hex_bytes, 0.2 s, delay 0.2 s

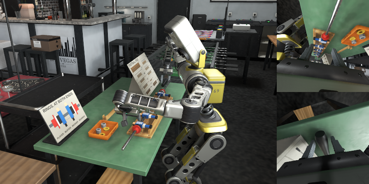R 231 723 1997, -10 95 -29, 94 0 -35, 52. L -32 570 1062, 21 77 61, -94 0 33, 60. Base. Camera 740, 0 38 93, 100 0 0

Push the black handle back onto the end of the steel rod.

801800805800800800FFF800800800800800800738800800800
